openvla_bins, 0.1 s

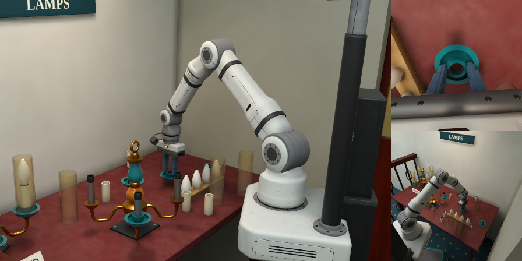R -103 159 1938, -4 95 30, -76 -22 61, 35. Camera 809, 4 -95 -30

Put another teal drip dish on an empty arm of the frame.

131 121 112 128 128 128 71
